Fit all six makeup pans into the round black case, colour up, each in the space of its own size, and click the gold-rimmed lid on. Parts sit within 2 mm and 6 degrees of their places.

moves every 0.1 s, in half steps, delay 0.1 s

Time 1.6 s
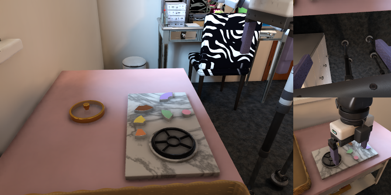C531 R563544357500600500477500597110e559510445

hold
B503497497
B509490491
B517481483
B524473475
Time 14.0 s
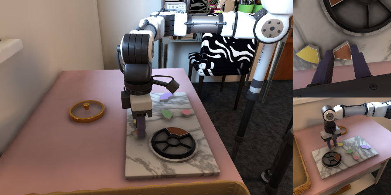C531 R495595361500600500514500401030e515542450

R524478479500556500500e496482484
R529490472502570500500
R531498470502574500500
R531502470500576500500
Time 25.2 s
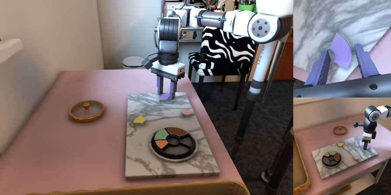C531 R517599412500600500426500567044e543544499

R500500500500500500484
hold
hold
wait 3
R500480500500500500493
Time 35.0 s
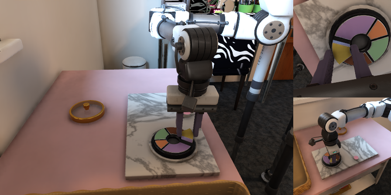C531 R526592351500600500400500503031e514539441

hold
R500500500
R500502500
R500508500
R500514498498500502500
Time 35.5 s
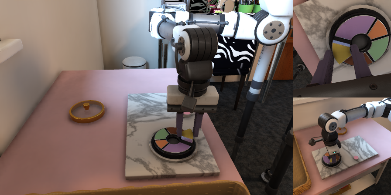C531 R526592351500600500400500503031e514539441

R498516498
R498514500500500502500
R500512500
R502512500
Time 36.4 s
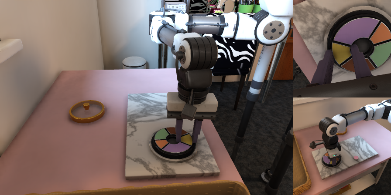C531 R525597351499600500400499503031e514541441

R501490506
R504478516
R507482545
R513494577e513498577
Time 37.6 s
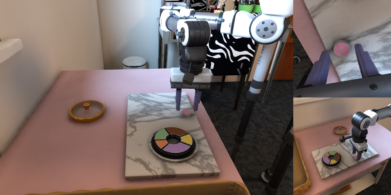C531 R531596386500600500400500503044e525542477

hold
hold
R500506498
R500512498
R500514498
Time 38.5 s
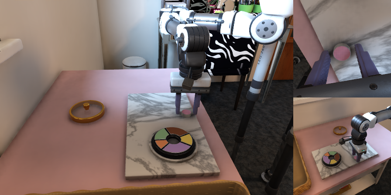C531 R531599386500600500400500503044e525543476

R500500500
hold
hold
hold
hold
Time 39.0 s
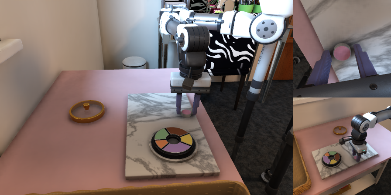C531 R531599386500600500400500503033e525543476

hold
hold
hold
R500500500500500500490
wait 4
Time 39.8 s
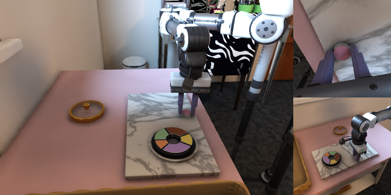C531 R531599386500600500400500503029e525543476

hold
R500482500
R497466494
R486466467
R472474435
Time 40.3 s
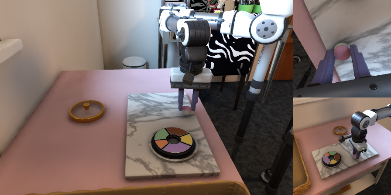C531 R531594384500600500400500503029e524542476

R464486412e461482410
R458498402500500500500
R458502402
R461502408
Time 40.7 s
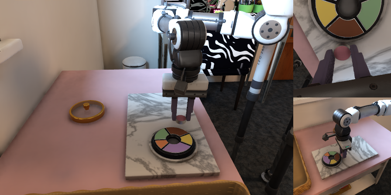C531 R522592362500600501400500503029e515539453

R472502429
R481502454e493498459
R489502477e497492478
Re499498494
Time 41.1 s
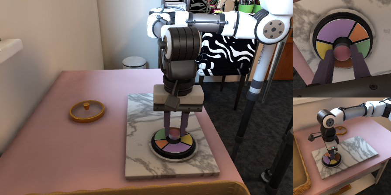C531 R517592351500600500400500503029e514539443

hold
R498498502500500498500
hold
R500500500
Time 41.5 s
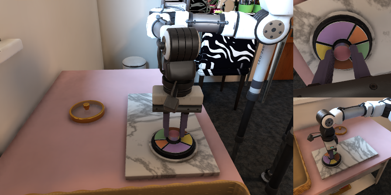C531 R517592351501600500400501503029e514539442

R500502500
R500506500500500502500
R500512500498500504500
R500514500
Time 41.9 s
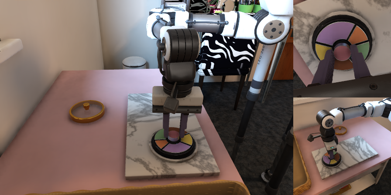C531 R517593351499600500400499503029e514539442

R500512502
R500510500
R500510500
hold
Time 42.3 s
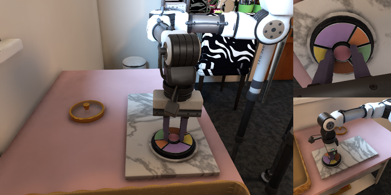C531 R517596351499600500400499503029e514541442

hold
R500502500500500500516
R500500500
R496486502
R487472510
R455478529e503486528
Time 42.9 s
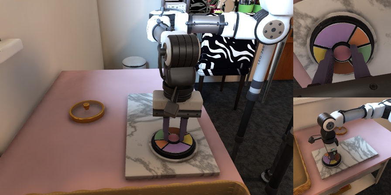C531 R516594352499600499400499503032e514540443

R425492547e509490541
R410500559e510496549
R406500561e509506543
R402498562500500500500e510500535
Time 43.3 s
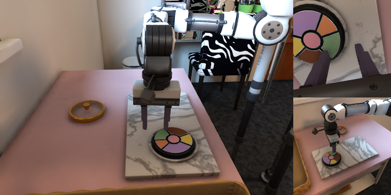C531 R500592362499600500400499503045e516539453

R404502561e507500527
R404502561e507500523
R404500561500500500500e504498514
R404500561e503500510
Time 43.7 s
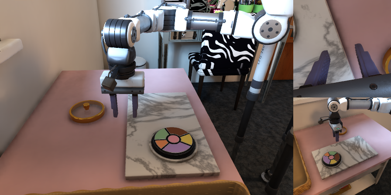C531 R479592376500600500400500503045e517539458

R404502561500500500500e500500502
R406502559
R414502554
R434502542
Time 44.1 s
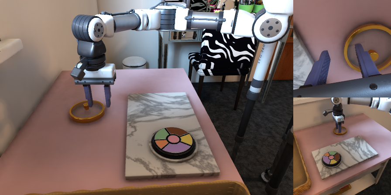C531 R458592389500600500400500503045e517539457

R457500527
R477500513
R493500505500500500500
R500500500
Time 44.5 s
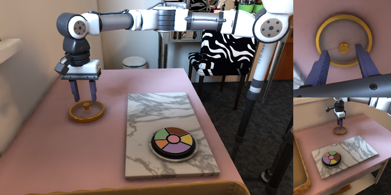C531 R449592394500600500400500503045e516539456

hold
hold
hold
R500520500e500502502
R498538500
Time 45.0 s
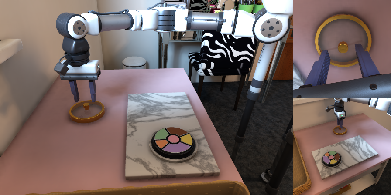C531 R450592394500600500400500503045e516539456

R498540500
R500530500
R500516500
hold
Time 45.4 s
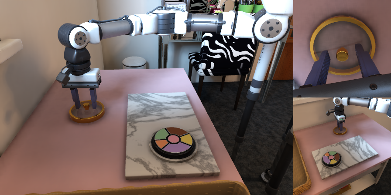C531 R449599394500600500400500503045e516542456

hold
R500500500500500500468
hold
hold
hold
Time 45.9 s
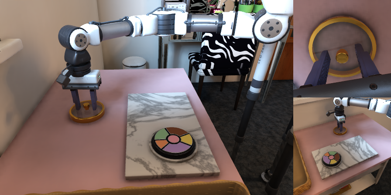C531 R449600394500600500400500503038e516543456

hold
hold
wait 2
R500478500500500500490
R504458498
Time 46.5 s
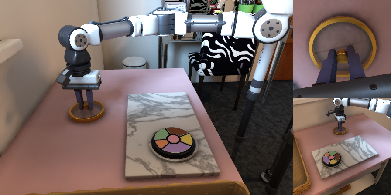C531 R449600394500600500400500503019e516542456

R526450485
R553454468
R577470451
R594490439502500500500
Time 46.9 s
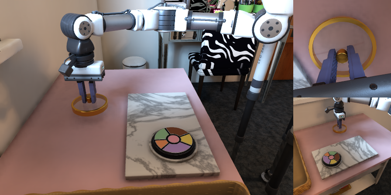C531 R457589389500600500400500503019e517539458

R601500434
R603500432
R605500433
R605502433
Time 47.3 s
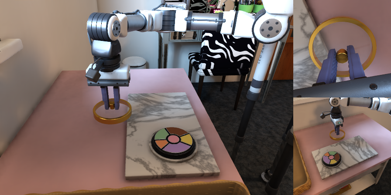C531 R480589375500600500400500503019e517541457

R603502432
R603500432
R601500434
R596500439
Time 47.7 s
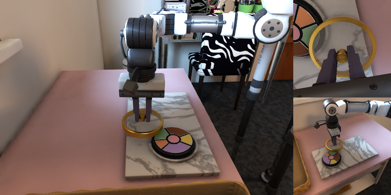C531 R500589362500600500400500503019e515543451

R573500453
R549500468
R524500483
R507500495
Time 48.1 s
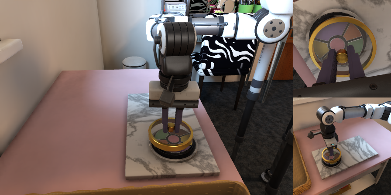C531 R516590352500600500400500503019e514544442

hold
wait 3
R498500500
hold
hold
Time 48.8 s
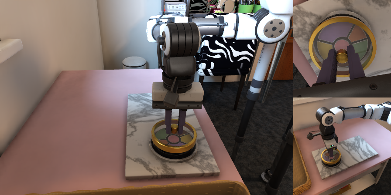C531 R517590351500600500400500503019e514544441

hold
R500508500
R500514500
R500516500
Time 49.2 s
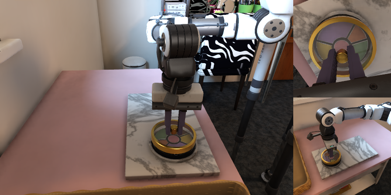C531 R517591351501600500400501503019e514545441

R500514500
R500512500
R500512500
R500508500e496444504
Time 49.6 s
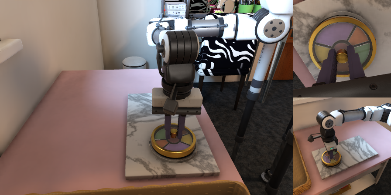C531 R517594351500600500400500503019e514547441

hold
hold
hold
R500510500
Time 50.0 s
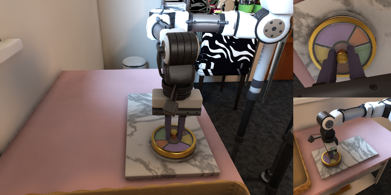C531 R517594351500600500400500503019e514540442

R500514500
R500520500
R500524500
R500528500
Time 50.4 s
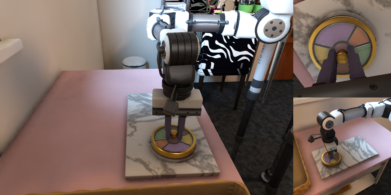C531 R517594351500600500400500503019e514540442

R500528500
hold
R500526500
R500516500
R500504500
R500498500
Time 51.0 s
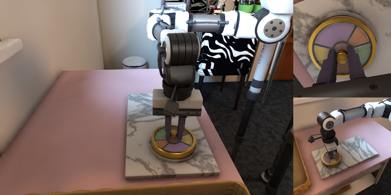C531 R517594351500600500400500503019e514540442

R500492500
R500492500
R500494500
hold
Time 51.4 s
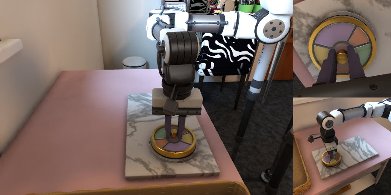C531 R517594351500600500400500503019e514540442

hold
R500502500
R500508500500500500531
hold
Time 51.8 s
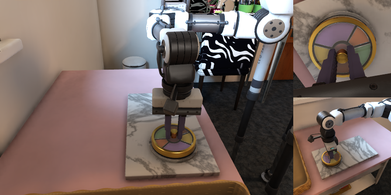C531 R517594351500600500400500503019e514540442

hold
hold
hold
hold
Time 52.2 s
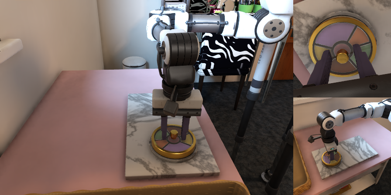C531 R517594351500600500400500503045e514540442

R500500500
R500486500
R500466500
R500440500e502462496
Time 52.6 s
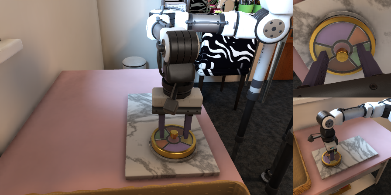C531 R517591351500600500400500503050e514539442

R500422500e502454498
R500412500e503452494
R500416500
R500436502
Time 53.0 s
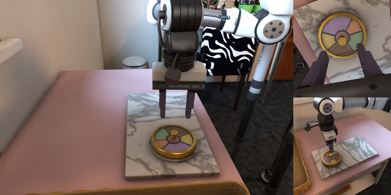C531 R517573351500600500400500504050e514529441

R498456500
R500478500
hold
hold
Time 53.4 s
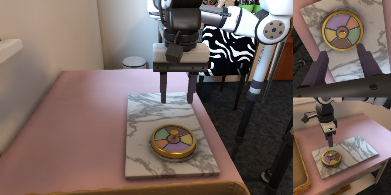C531 R517567351500600500400500503050e515526441

hold
hold
hold
R502502498
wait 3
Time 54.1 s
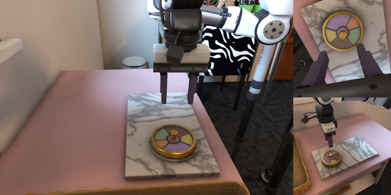C531 R517567351500600500400500504050e515526440

hold
hold
hold
hold
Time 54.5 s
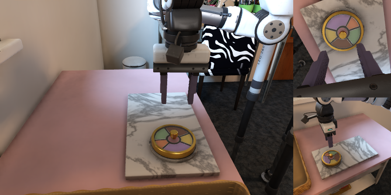C531 R517567351500600500400500504050e515526440

hold
hold
